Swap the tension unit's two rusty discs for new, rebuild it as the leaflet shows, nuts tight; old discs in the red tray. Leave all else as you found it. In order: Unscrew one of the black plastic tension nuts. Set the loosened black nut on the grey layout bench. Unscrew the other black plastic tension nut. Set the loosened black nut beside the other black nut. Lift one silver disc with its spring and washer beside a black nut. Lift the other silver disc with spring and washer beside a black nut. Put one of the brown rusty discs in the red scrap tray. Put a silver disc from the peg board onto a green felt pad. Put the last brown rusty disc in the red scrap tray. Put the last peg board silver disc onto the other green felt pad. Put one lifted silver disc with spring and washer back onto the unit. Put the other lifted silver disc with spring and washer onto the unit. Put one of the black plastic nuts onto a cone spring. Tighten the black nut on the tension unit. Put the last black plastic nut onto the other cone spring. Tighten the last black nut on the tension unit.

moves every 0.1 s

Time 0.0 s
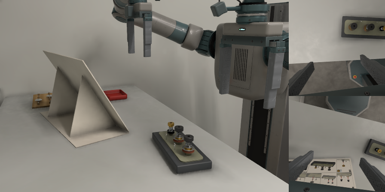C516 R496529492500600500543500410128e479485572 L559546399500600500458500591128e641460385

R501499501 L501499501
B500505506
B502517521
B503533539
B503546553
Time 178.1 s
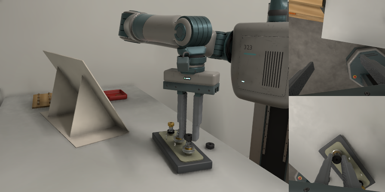C516 R529574408500600500420500560024e493504485 L602546365500600500439500579128e685459370

R502500503500577500500
R502499503500577500500
R502500502500576500500
R502500502500576500500e505485499
R502500502500576500500
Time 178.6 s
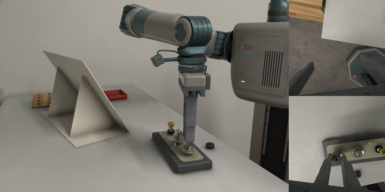C516 R529574408500600500513500599024e495499485 L602546365500600500439500579128e685459370

R502500502500573500500
R502500502500553500500
R502500502500530500500
hold
hold
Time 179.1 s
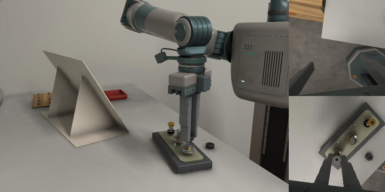C516 R529574408500600500565500576024e496495485 L602546365500600500439500579128e685459370

hold
hold
R500499501
hold
hold
hold
R500499501500500500500
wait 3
R501499501499476500514
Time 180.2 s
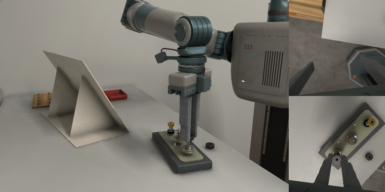C516 R529574408500600501565500576024e496495485 L602546365500600500439500579128e685459370

R502499502499453500510
R502500502500433500500
R501500502500426500500
R500500501500424500500
R500499501500423500500
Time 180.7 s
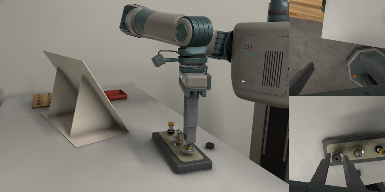C516 R529574408500600500491500600034e494499485 L602546365500600500439500579128e685459370

R500499502500423500500
R500499501500423500500
R500499502500423500500
R500499501500424500500
R500499501500424500500
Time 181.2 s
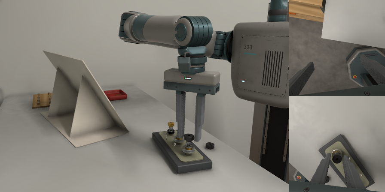C516 R529574408500600500408500540034e493505485 L602546365500600500439500579128e685459370

R501500501500424500500
R501499501500423500500
R501499502500423500500e500509497
R501499502500423500500
R500500501500423500500
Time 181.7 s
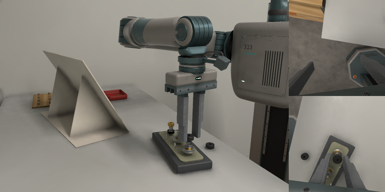C516 R529574408500600500421500439034e492509485 L602546365500600500439500579128e685459370

R500499501500423500500
R500499501500423500500
R500499501500423500500
R500499501500423500500
R500499501500424500500
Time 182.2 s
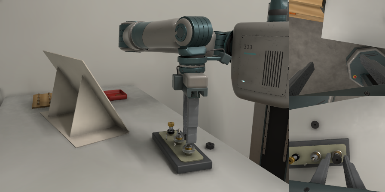C516 R529574408500600500515500401034e492512485 L602546365500600500439500579128e685459370

R500499502500424500500
R500500502500424500500e501503498
R501499502500423500500
R500499501500423501500
R501499501500427501500
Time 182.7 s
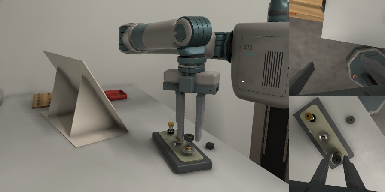C516 R529574408500600500594500465034e492514484 L602546365500600500439500579128e685460370

R500499501500447500500
R500499502500474500466
R500499501500512500500
R501499502500543500500
R501499502500564500500
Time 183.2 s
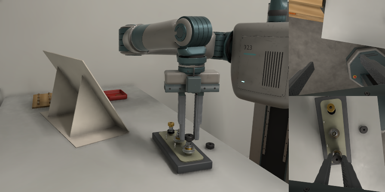C516 R529574408500600500600500492025e492515484 L602546365500600500439500579128e685460370

R501499502500573500500
R501499502500577500500
R501499502500577500500
R501499502500577500500
R501499502500577500500
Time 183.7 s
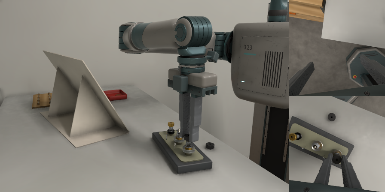C516 R529574408500600500544500410025e492513484 L602546365500600500439500579128e685460370

R501499502500577500500
R501499502500577500500e501492500
R501499502500577500500
R501499502500577500500
R501499502500577500500
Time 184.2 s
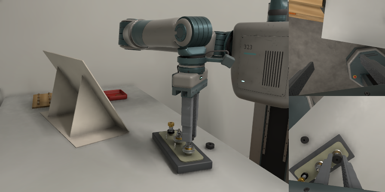C516 R529574408500600500442500418025e492510485 L602546365500600500439500579128e685459370

R501499502500577500500
R501499502500577500500
R501499502500577500500e502488501
R501499502500577500500
R501499503500577500500
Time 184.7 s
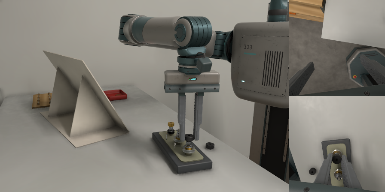C516 R529574408500600500401500511025e493506485 L602546365500600500439500579128e685459370

R501499503500577500500
R501499503500577500500
R501499503500577500500
R502499502500577500500
R502499502500577500500
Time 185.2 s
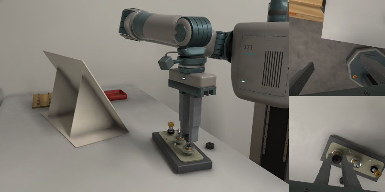C516 R529574408500600500461500592025e494501485 L602546365500600500439500579128e685459370

R502499502500577500500
R502499502500577500500
R502499502500573500500
R501499502500553500500
R501499502500530500500
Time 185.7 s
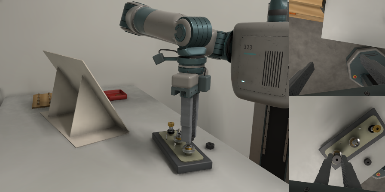C516 R529574408500600500557500582025e495497485 L602546365500600500439500579128e685459370

hold
hold
hold
hold
R502499502500476500514
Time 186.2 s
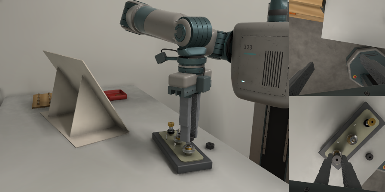C516 R529574408500600500566500576025e495496485 L602546365500600500439500579128e685459370

R502499502500452500509
R502499502500432500500
R502499502500425500500e497513499
R501499502500423500500
R500499501500423500500
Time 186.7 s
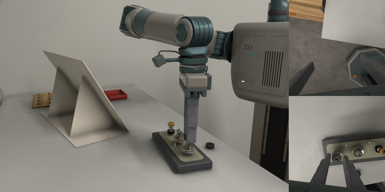C516 R529574408500600500490500600034e494500485 L602546365500600500439500579128e685459370

R499500501500423500500
R500499501500423499500
R500500501500424500500
R500499501500424500500
R500499501500424500500
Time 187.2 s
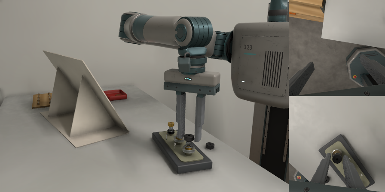C516 R529575408500600500408500540034e493505485 L602546365500600500439500579128e685459370

R500499501500423500500
R500499501500423500500
R500499502500423500500e499508499
R501499502500423500500
R500499501500423500500
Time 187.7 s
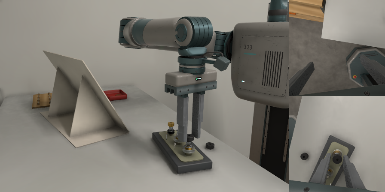C516 R529574408500600500421500439034e492509485 L602546365500600500439500579128e685459370

R500499501500423500500
R500499501500423500500
R501499502500424500500
R501500502500424500500
R500499501500423500500
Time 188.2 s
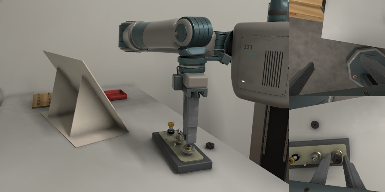C516 R529575408500600500515500401034e492513485 L602546365500600500439500579128e685459370

R500499501500423500500
R500499501500423500500
R501499501500423500500
R500499501500423501500
R500499501500427501500
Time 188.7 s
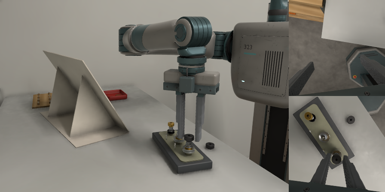C516 R529574408501600500594499465034e492515484 L602546365500600500439500579128e685459370

R500499502500447501500
R500499501500474500466
R500499501500512500500e501496499
R501499501500544500500
R501499501500565500500
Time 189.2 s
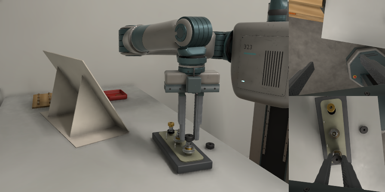C516 R529574408500600500600500492024e492515484 L602546365500600500439500579128e685459370

R501499501500574500500
R501499501500576500500
R501499501500576500500
R500499502500576500500
R500499502500577500500
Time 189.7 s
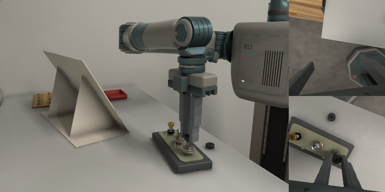C516 R529575408500600500544500410024e492513484 L602546365500600500439500579128e685459370

R500499502500577500500
R500499502500577500500
R500499502500577500500e502491499
R500499502500577500500
R500499502500577500500
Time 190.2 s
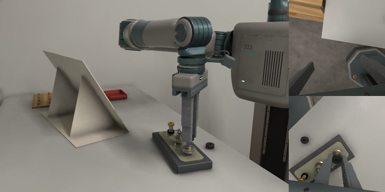C516 R529575408500600500442500418024e492510485 L602546365500600500439500579128e685459370

R501499502500577500500
R501499502500577500500
R501499503500577500500
R501499503500576500500
R501499503500576500500
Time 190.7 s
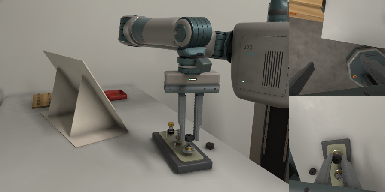C516 R529575408500600500401500511024e493507485 L602546365500600500439500579128e685459370

R501499503500576500500
R501499503500577500500e503487500
R501499503500577500500
R501499503500577500500
R502499502500577500500
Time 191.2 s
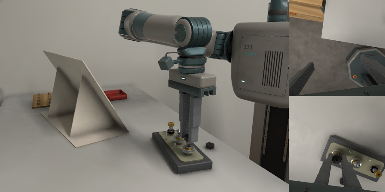C516 R529575408500600499461500592024e494502486 L602546365500600500439500579128e685459370

R502499502500577500500
R502499502500577499500
R502499502500573499500
R502499502500553499500
hold
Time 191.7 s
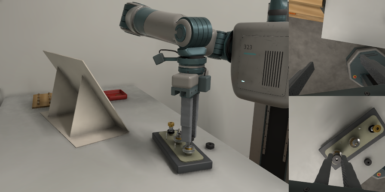C516 R529575408500600500558500582024e495497485 L602546365500600500439500579128e685459370

R501499502500511500500
hold
hold
hold
R500499501
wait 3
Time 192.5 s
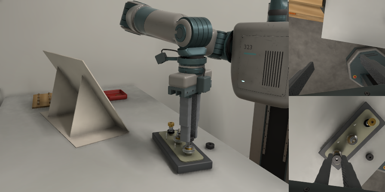C516 R529575408500600500566500576024e495496485 L602546365500600500439500579128e685459370

R501499502500477500514
R502499502500455500510
R502499502500435500500
R501499501500428500500
R500499501500425500500
